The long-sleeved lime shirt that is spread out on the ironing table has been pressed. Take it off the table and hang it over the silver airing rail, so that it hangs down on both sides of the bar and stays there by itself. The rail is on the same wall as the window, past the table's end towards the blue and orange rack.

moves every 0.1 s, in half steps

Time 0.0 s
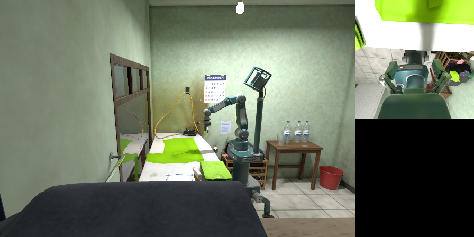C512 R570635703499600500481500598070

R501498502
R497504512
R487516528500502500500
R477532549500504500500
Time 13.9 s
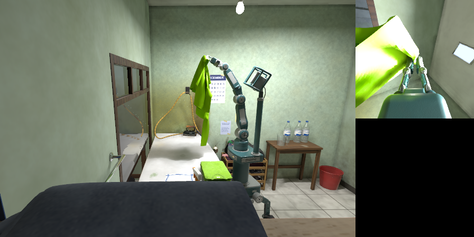C512 R565452699412455484547412491004

hold
hold
hold
hold
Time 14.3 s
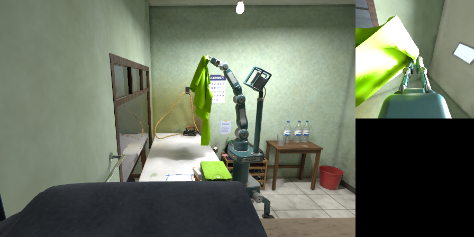C512 R565452699412455484547412491004

hold
hold
hold
hold
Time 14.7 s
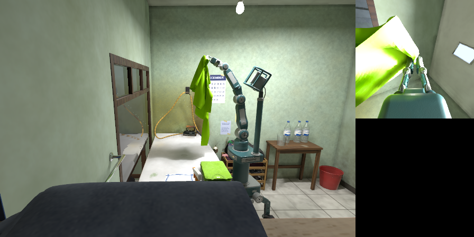C512 R565452699412455484547412491004

hold
hold
hold
hold
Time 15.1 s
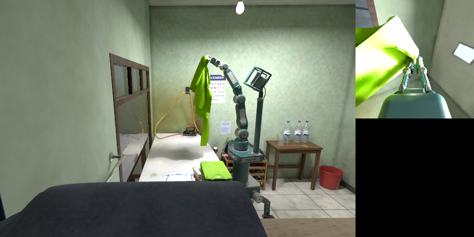C512 R565452699412455484547412491004

hold
hold
hold
hold
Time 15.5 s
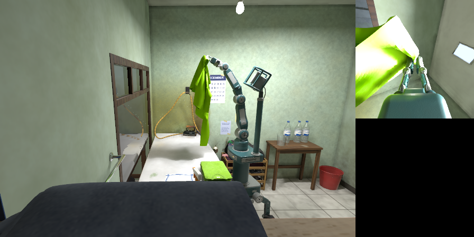C512 R565452699412455484547412491004

hold
hold
hold
hold
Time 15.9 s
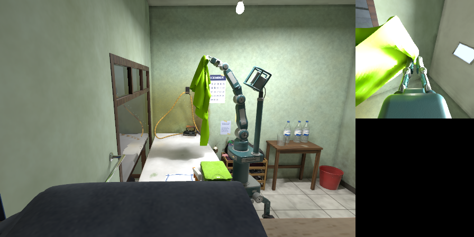C512 R565452699412455484547412491004

hold
hold
hold
hold
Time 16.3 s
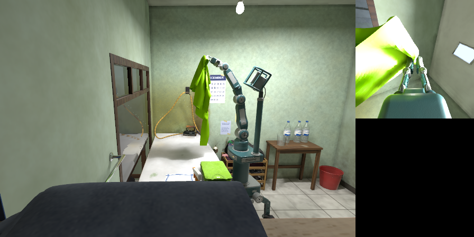C512 R565452699412455484547412491004

hold
hold
hold
hold
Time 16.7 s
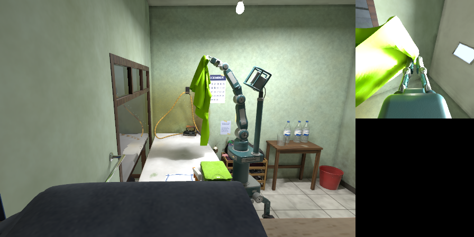C512 R565452699412455484547412491004

hold
hold
hold
hold
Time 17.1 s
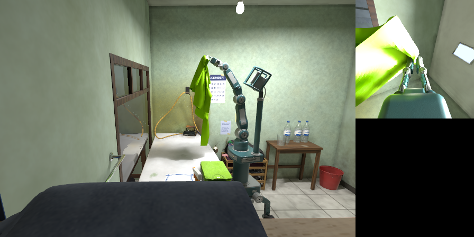C512 R565452699412455484547412491004

hold
B500502500
B500507500
B500515500
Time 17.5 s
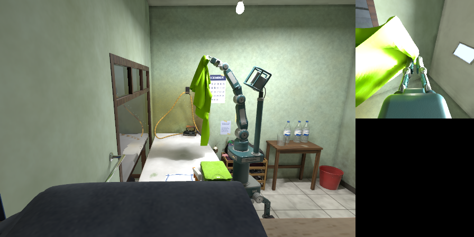C512 R565452699412455484547412491004

B501524500
B501532500
B501540500
B501546499
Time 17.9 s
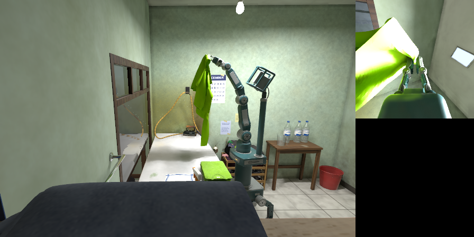C512 R568452684412455484547412491004

B502553499
B502558500
B501562500
B501566500
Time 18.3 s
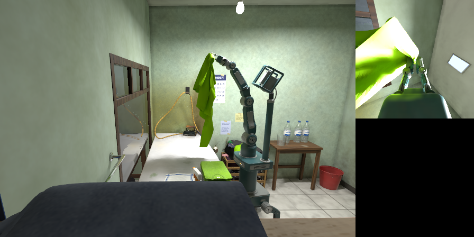C512 R572452658412455484547412491004

B502569500
B502570499
B502571499
B502571500
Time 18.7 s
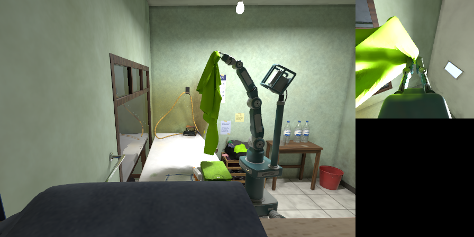C512 R576452632412455484547412491004

B502569500
B501567499
B501564499
B502560500
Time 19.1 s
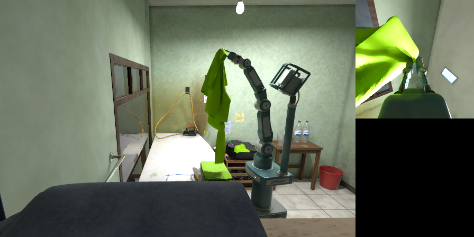C512 R581452599412455484547412490004

B502554500
B501548500
B501542500
B501534500
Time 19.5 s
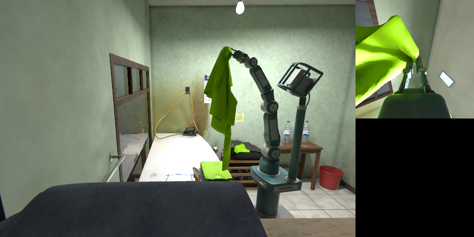C512 R584452579412455484547412490004

B501526500
B500519500
B500511500
B500505499
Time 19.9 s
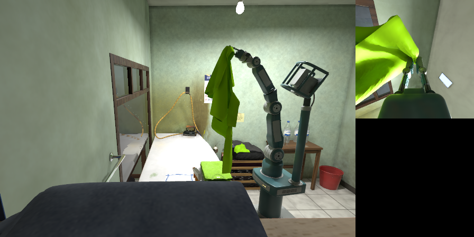C512 R585452572412455484547412490004

B500505499
B501510499
R503496496501500502500 B501518498
B502526496
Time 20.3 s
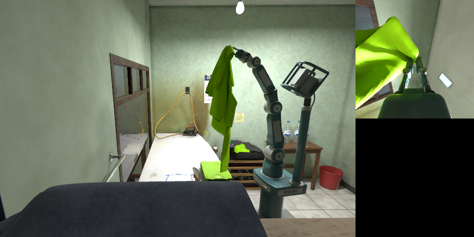C512 R585452570412455485547412490004

B502532496
B503537495
B503542494
B503547494
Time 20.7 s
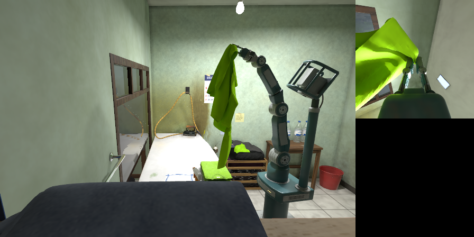C512 R587452553412455486547412489004

B503551493
B504556492
B505559492
B505564492
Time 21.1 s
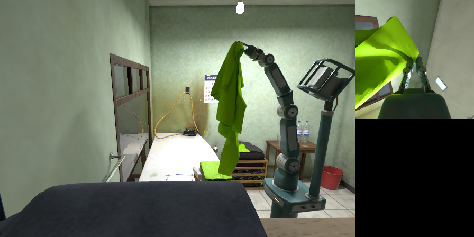C512 R589452531412455488547412488004

B505566491
B505569491
B505571491
B505573490
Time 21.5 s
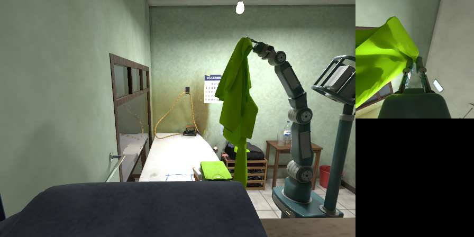C512 R590452504411454491546412487004

B505573490
B506574490
B506574490
B505572490
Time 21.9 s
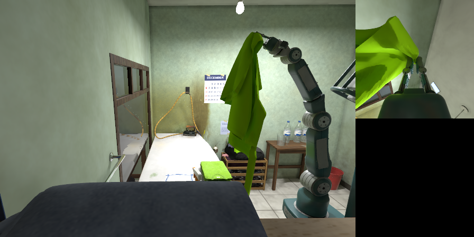C512 R591452475411455493546412485004

B505570491
B505568491
B505566491
B504563492
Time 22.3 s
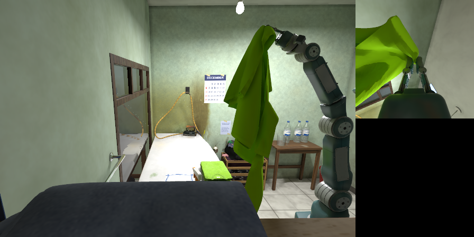C512 R591452451411454495546412484004

B504559492
B504555492
B504551493
B503545494
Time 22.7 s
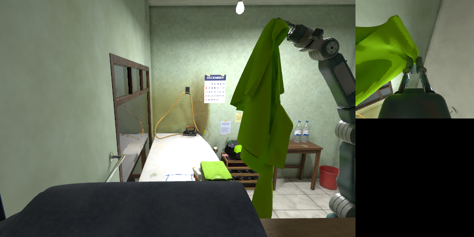C512 R590452426411454498545412483004

B503540495
B502534496
B502529496
B501522497
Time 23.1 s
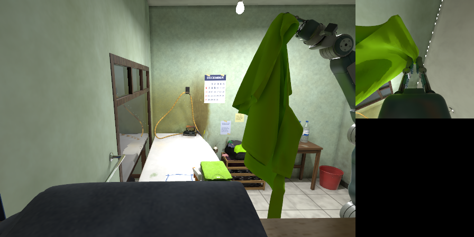C512 R589452414411454499545412482004

B501516498
B501510499
hold
hold
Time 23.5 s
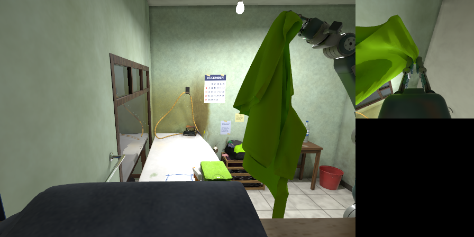C512 R589452411411454499545412482004

hold
hold
hold
hold
